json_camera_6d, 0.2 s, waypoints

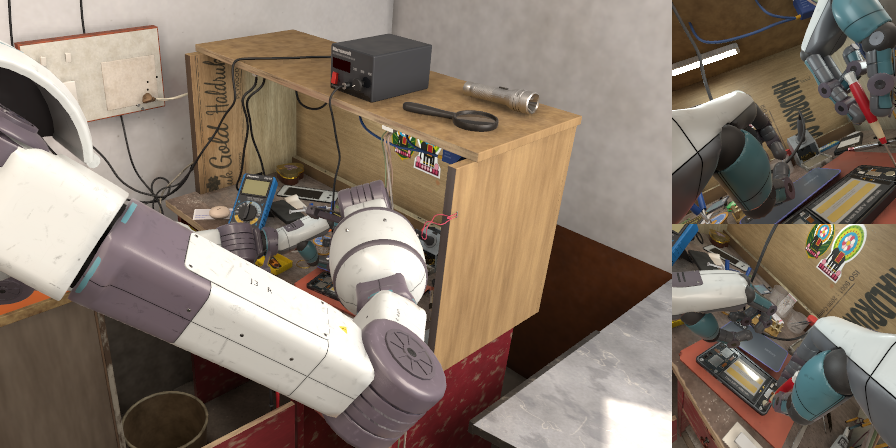R 63 100 1372, -6 85 53, 38 -47 80, 0, tips 22 43 153, 24 69 155, 9 56 79. L 24 68 1494, 71 49 50, -59 81 5, 0, tips 24 -45 133, 27 -72 136, 9 -54 92. Base. Camera 1592, 3 -88 -47
{"right": {"position": [0.063, 0.100, 1.372], "rotation": [-0.921, -0.249, 0.298, 0.384, -0.468, 0.796], "gripper": 0.000, "thumb": [0.022, 0.043, 0.153], "index": [0.024, 0.069, 0.155], "middle": [0.009, 0.056, 0.079]}, "left": {"position": [0.024, 0.068, 1.494], "rotation": [0.381, 0.330, -0.864, -0.590, 0.806, 0.048], "gripper": 0.000, "thumb": [0.024, -0.045, 0.133], "index": [0.027, -0.072, 0.136], "middle": [0.009, -0.054, 0.092]}, "base": [0.000, 0.000, 0.000]}

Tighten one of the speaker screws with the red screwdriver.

{"right": {"position": [0.062, 0.101, 1.372], "rotation": [-0.726, -0.380, 0.573, 0.687, -0.368, 0.626], "gripper": 0.000, "thumb": [0.023, 0.056, 0.149], "index": [0.026, 0.056, 0.150], "middle": [0.009, 0.056, 0.079]}, "left": {"position": [0.024, 0.068, 1.494], "rotation": [0.381, 0.331, -0.863, -0.590, 0.806, 0.048], "gripper": 0.000, "thumb": [0.024, -0.045, 0.133], "index": [0.027, -0.072, 0.136], "middle": [0.009, -0.054, 0.093]}, "base": [0.000, 0.000, 0.000]}
